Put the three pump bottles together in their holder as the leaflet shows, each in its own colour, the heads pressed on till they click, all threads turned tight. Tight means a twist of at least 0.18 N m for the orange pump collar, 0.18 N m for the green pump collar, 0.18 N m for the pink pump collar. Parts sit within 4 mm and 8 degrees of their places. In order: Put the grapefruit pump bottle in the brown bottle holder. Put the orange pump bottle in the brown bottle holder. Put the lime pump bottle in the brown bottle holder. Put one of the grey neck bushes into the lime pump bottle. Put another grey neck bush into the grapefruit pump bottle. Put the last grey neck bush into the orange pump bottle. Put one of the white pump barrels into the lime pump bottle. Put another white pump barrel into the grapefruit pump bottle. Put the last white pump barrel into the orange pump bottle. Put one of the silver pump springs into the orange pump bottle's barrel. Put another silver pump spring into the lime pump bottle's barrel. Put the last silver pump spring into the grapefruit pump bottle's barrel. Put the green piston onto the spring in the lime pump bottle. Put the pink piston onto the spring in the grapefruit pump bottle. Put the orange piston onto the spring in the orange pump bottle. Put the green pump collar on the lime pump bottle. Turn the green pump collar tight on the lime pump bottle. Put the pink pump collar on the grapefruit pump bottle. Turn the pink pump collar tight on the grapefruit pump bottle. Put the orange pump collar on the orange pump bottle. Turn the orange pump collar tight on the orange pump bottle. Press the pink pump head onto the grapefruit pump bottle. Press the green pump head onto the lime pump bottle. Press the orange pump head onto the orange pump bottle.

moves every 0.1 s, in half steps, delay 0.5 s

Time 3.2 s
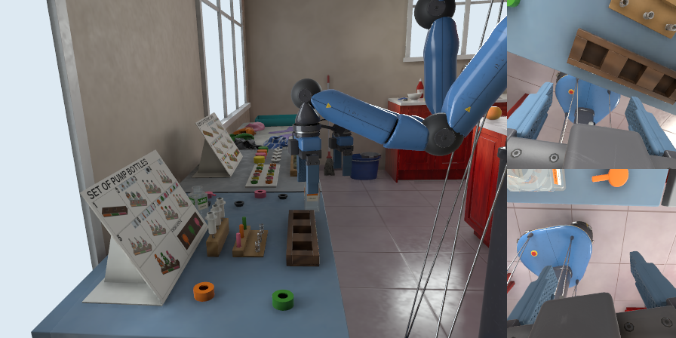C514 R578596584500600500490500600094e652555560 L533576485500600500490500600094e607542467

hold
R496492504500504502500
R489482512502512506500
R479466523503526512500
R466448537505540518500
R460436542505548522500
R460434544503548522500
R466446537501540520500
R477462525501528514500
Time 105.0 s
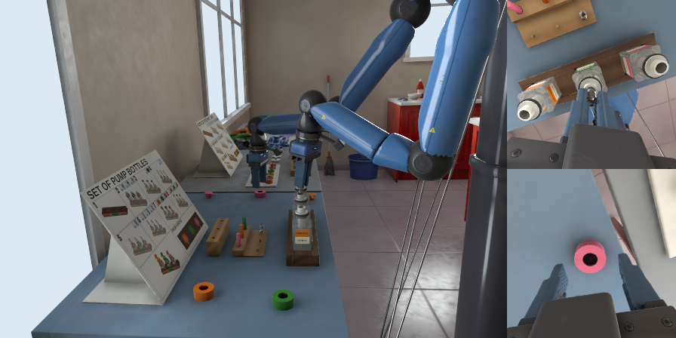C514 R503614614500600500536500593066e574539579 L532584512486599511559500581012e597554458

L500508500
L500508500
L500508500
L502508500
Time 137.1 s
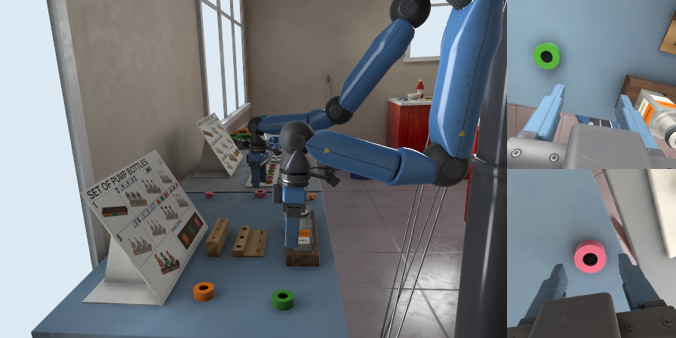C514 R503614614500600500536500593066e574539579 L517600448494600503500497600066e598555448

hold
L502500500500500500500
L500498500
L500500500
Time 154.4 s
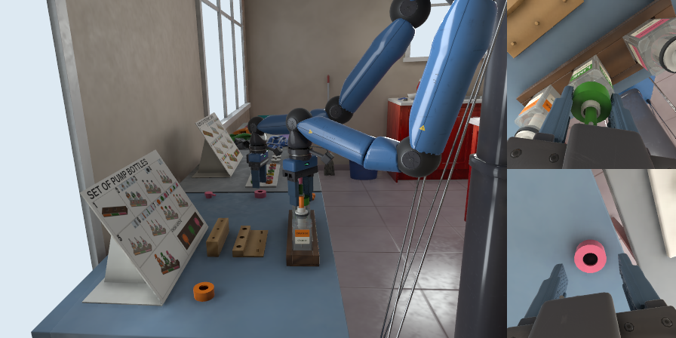C514 R503614614500600500536500593066e574539579 L532596512501600500584499555045e592553462

L500500500502576500500
L500500500500550500500
L500500502500540500500
L500500502500538502500
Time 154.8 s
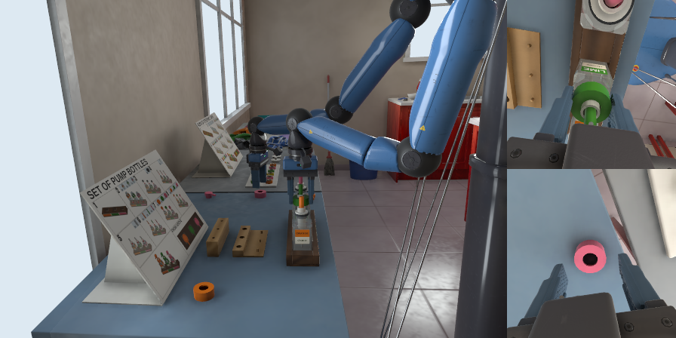C514 R503614614500600500536500593066e574539579 L532597512501600501594500466045e592553462

L500500500502536502500
L500498500502536500500
L500498500502536500500
L500500500502536500500
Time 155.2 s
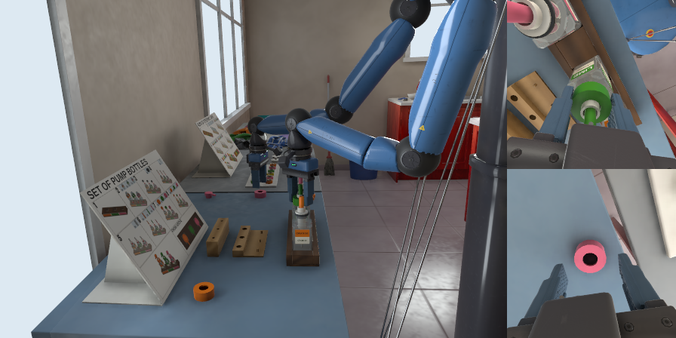C514 R503614614500600500536500593066e574539579 L532597512501600501566500425045e592553462

L500500502502538502500
L500500502500536502500
L500498502500528502500
L500498502502520500500
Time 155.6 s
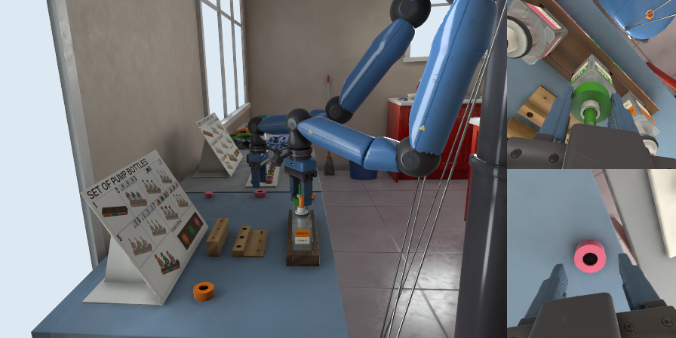C514 R503614614500600500536500593066e574539579 L532597512501600500539500408045e592553462

L500500500500494500500
hold
hold
hold
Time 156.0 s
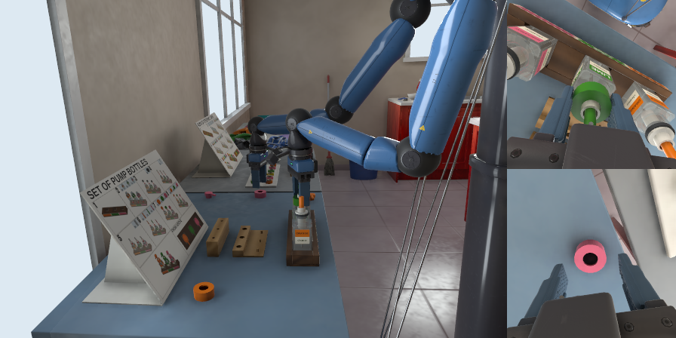C514 R503614614500600500536500593066e574539579 L532597511501600500514500401045e592553462

hold
L500500500500500500514
hold
hold
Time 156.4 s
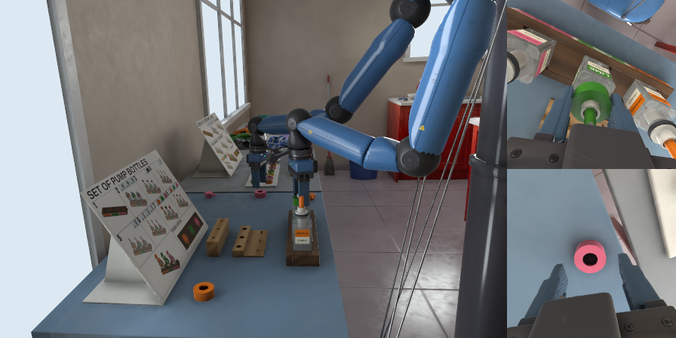C514 R503614614500600500536500593066e574539579 L532597512501600500515500401045e592553462

hold
hold
hold
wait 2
R500508500 L500486498500498500500
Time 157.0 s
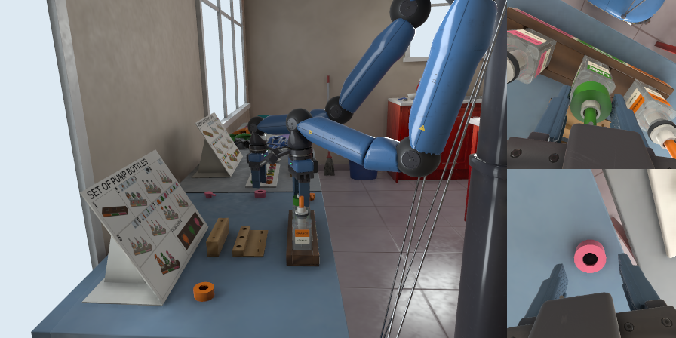C514 R503614614500600500536500593066e574539579 L532597512501600500515500401059e592553462

R502520498 L499470496502492502500
R502536498 L495460493505478505500
R502544498500500500465 L491456485505462507507
R502536498 L487464480505444507500
R502524498 L484476474507430505500
R500512498 L481484473507426503500
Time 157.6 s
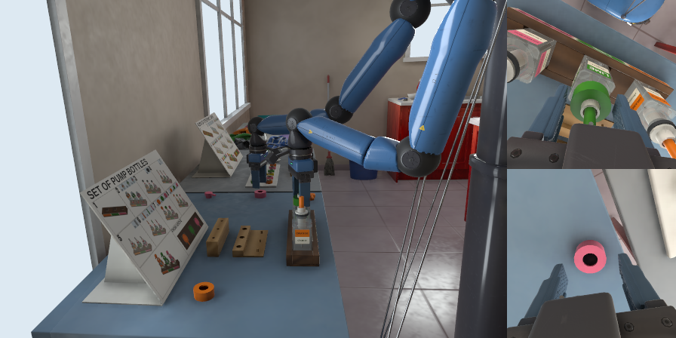C514 R503615614500600500536500593066e573539579 L532595511500600500517500401059e592553462

L481486473506424501500
L481486471506424501500
L481488473508424501500
L481488473508424501500
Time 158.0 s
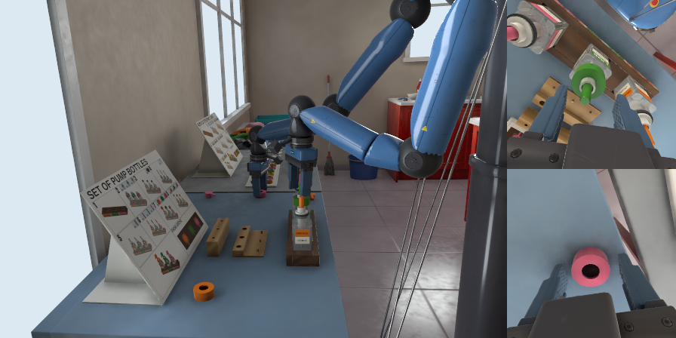C514 R504624613500600500536500593066e571537580 L529586508494600504549506413060e594553460

L481488473508422501500
L481488473510424500500
L481488471510424500500
L483488470510424500500
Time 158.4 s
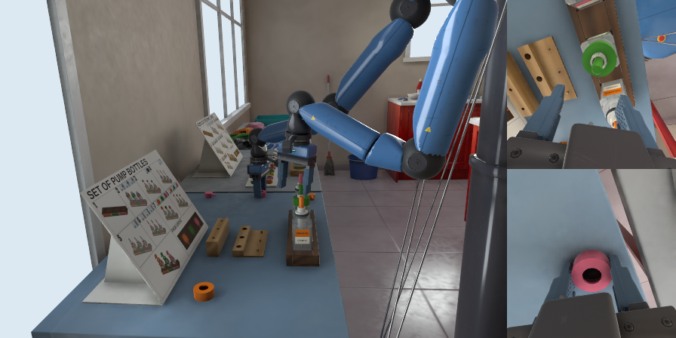C514 R503625613500600500536500593045e570536580 L525583502491599505589511456066e594554458

L481486473512424500500
L481486473512424500500
L481486473512426500500
L482488475514428500500
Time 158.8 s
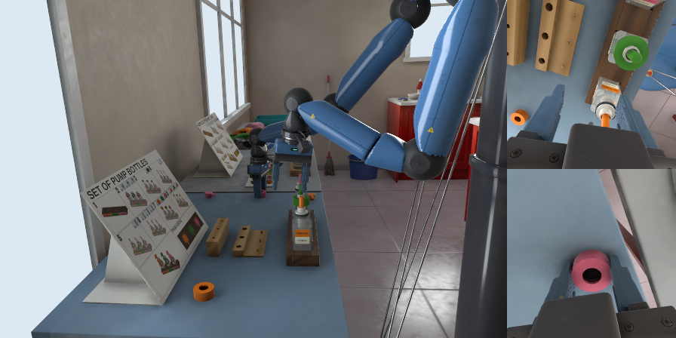C514 R503625613500600500536500593045e570537580 L521581496487599506599512507066e593554457

L484490476514434500500
L489492482510452500500
L494494489506470499500
L497498494502486500500
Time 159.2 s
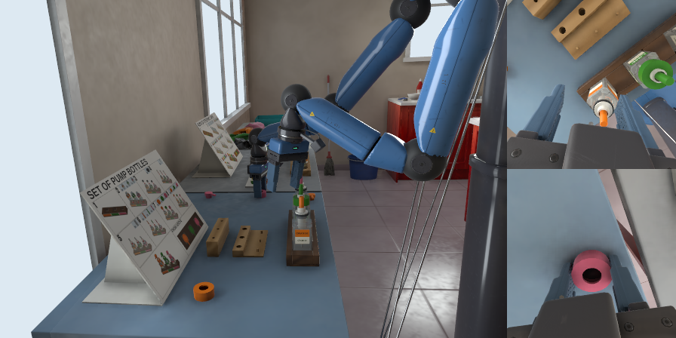C514 R503624613500600500536500593045e570537580 L517578490484598507578509562066e593554456

hold
L502500500500500500500
hold
R502498498
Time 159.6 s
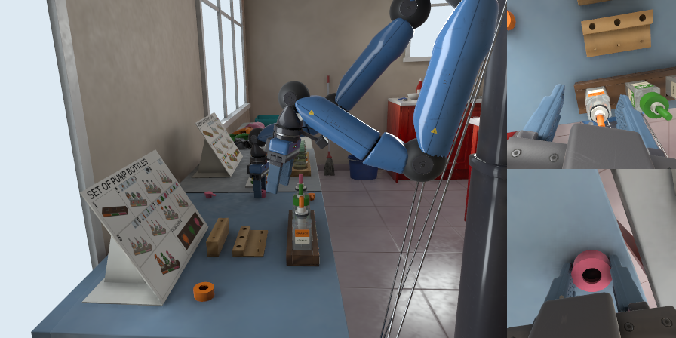C514 R503625613500600500536500593045e570537580 L514576485481598508541501591066e592554455

R507490491500494500500
R515482481500484502500
R530470463498470502500
R545460444498458502500
R559456429501448504500
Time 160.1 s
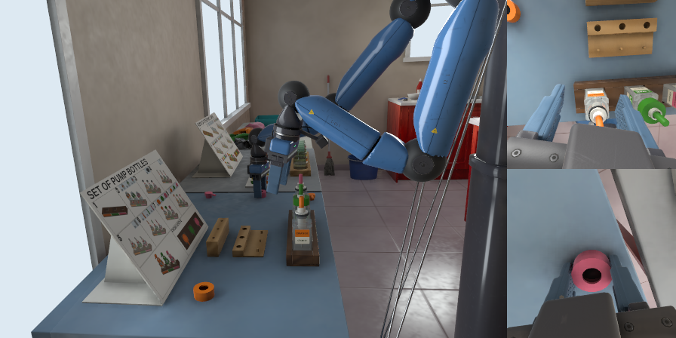C514 R503624613500600500536500593045e571537580 L513576484480598507535500594066e592554455

R567454418501438506500
R569452414499434504500 L500498500
R569452414499434504500
R569452414501434506500
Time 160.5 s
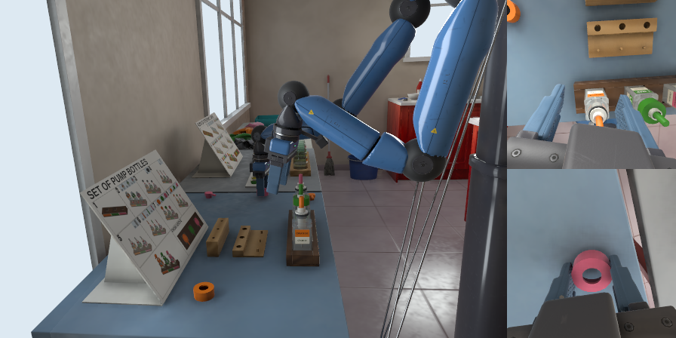C514 R507620608499600499524501597045e578542576 L513576484480598507535500594066e592554455

R571452413501434506500
R571452413503434506500
R570452411503434506500
R570452411503434506500
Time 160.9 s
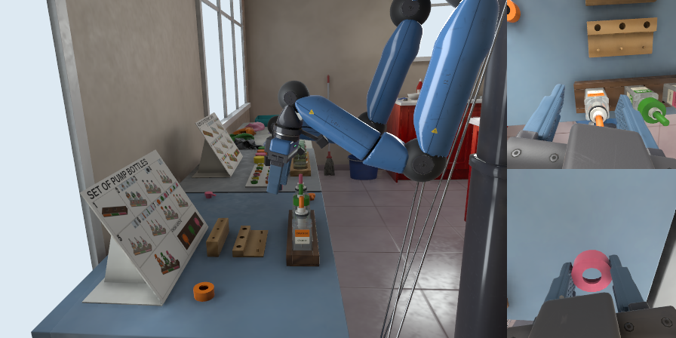C514 R522608589494600498473500596045e603554562 L513576484480598508535500594066e592554455

R569452414503434506500
R569452414505434507500
R569452414505434507500
R567452418505436507500
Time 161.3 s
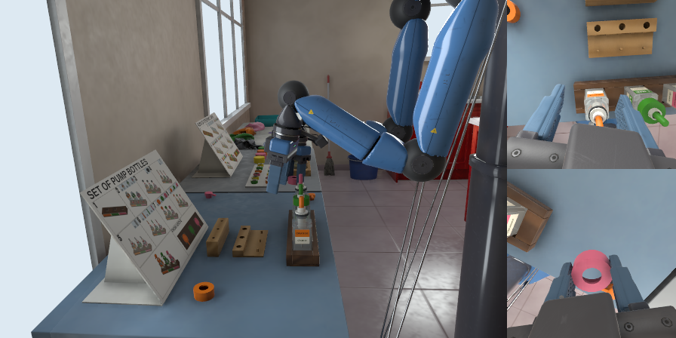C514 R538598570490599497430495572045e622555556 L513576484480598507535500594066e592554455

R562456423505440507500
R549466439503454506500
R532478458502470502500
R514490477500484500500
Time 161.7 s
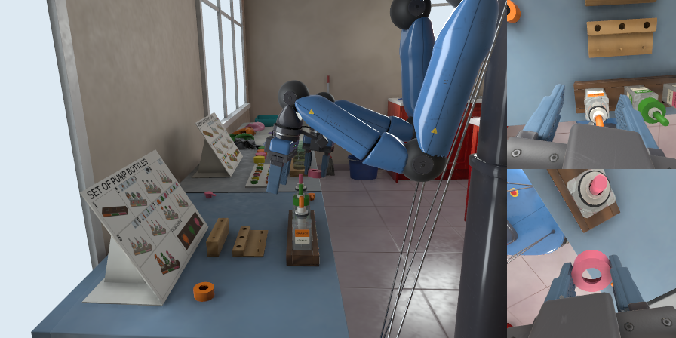C514 R553587551487599496405488529045e638554558 L513576484480598507535500594066e592554455

R505498493
R502500500500498500500
hold
hold
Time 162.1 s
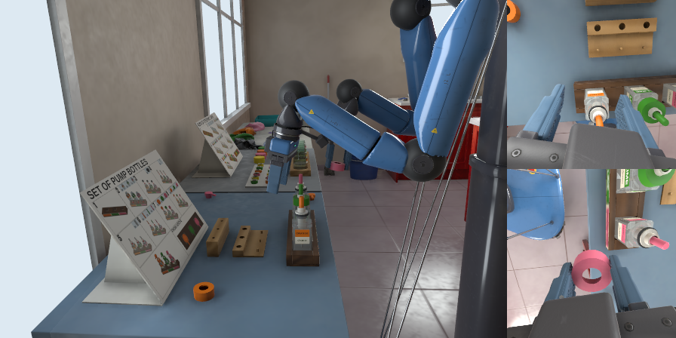C514 R565578536484598494402483490045e643552565 L513575484480598507535500594066e592554455

B503500500
B510500500
B518500500
B524500500
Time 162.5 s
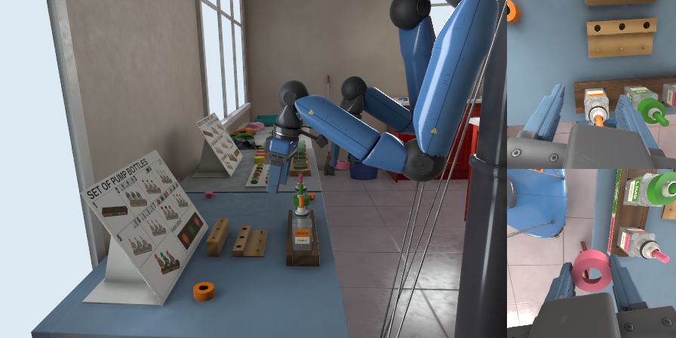C514 R566577534484599493403483485045e643552565 L513576484480598507535500594066e592554455

B530500500
B534500500
B534500500
B533500500
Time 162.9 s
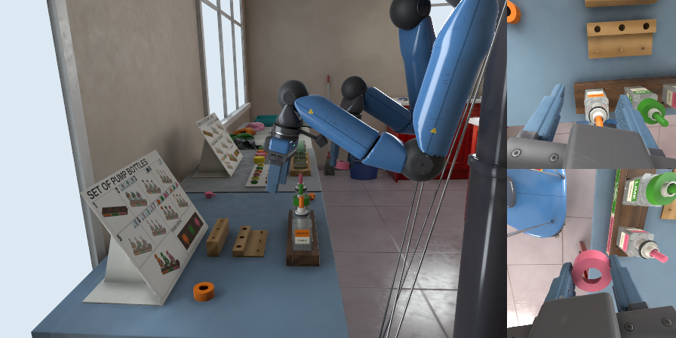C514 R564577534483598494403483485045e639552566 L511575484480598508535500594066e588554455

R504498499 B530500500
B526500500
B519500500
B512500500
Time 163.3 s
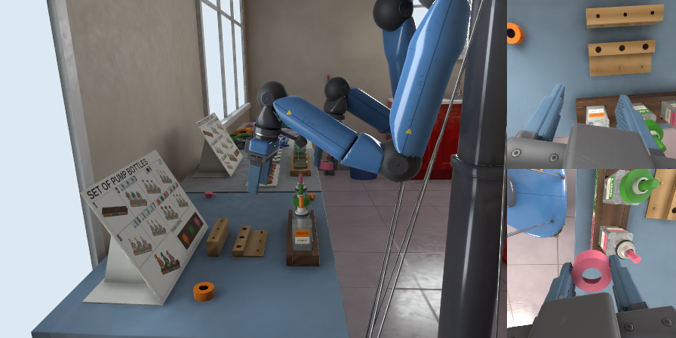C514 R551577536484598494403483485045e629552567 L499576486480598508535500594066e577554457

R504498499
hold
hold
hold
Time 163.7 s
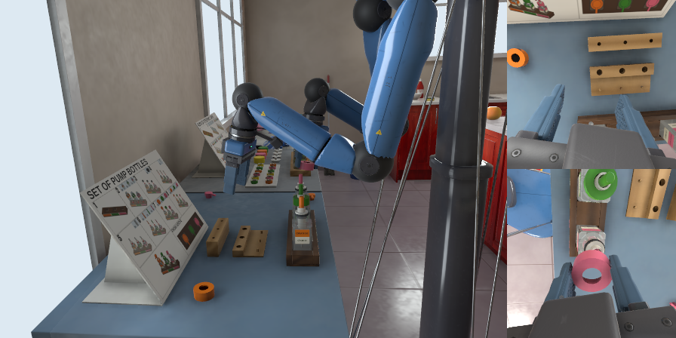C514 R537577537484599493403483485045e613552569 L484576487481598507535500594066e562554458

hold
L496502501
hold
hold
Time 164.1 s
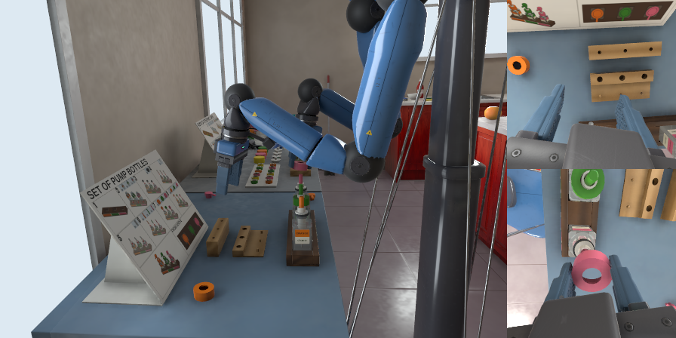C514 R535577538484599493403483485045e612552569 L482576488480598507535500594066e561554458

hold
R502500500
R502512500501500496500
R500528500505500491500
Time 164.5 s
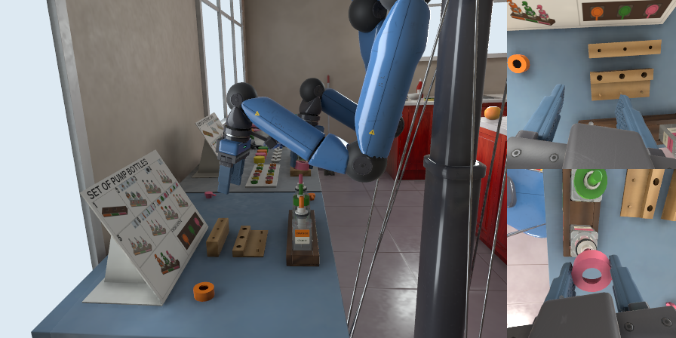C514 R535577538484598494403483485045e612552569 L482576488480598507535500594066e561554458

R496546501506500485500
R496556499507500481500
R498548498507500483500
R500532500504500489500
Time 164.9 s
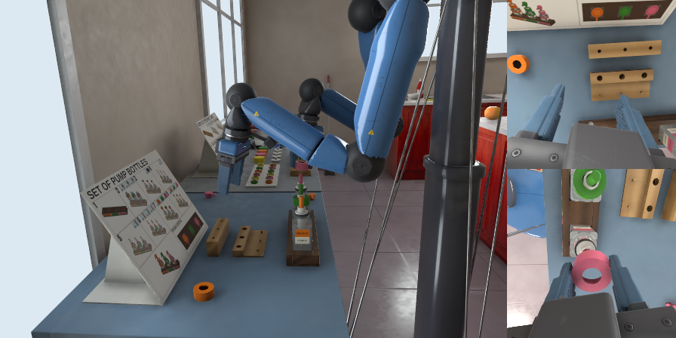C514 R535578538484599494402484485045e612552569 L483575488480598508535500594066e561554458

R502516500
hold
R502500502502500500500
hold
